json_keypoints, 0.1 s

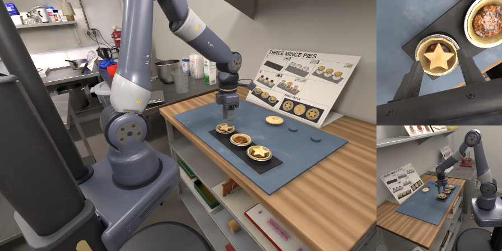R 418 -150 82, 0 0 -100, -74 -68 0, 53. Base. Camera -183 -424 437, 68 54 -49, 58 -81 -9
{"arm": {"points": [418.1, -150.5, 201.6, 444.8, -125.6, 81.7, 391.2, -174.9, 81.6]}, "base": [0.0, 0.0, 0.000]}

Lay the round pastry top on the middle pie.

{"arm": {"points": [451.9, -176.4, 209.4, 479.0, -152.0, 89.4, 424.6, -200.3, 89.4]}}
